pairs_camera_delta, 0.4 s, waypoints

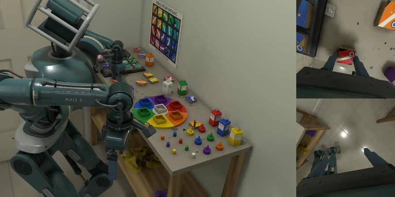R -82 172 889, -7 84 53, -17 51 -84, 110. L -183 -105 1843, -8 84 54, 58 48 -67, 50. Base. Camera 923, 7 -84 -53

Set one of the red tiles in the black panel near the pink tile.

L: position x=+0 y=-3 z=-2 rotation rx=+0.1 ry=+0.1 rz=-0.1 grip=-11 | base forward=+0 left=+0 turn_left=+0.0
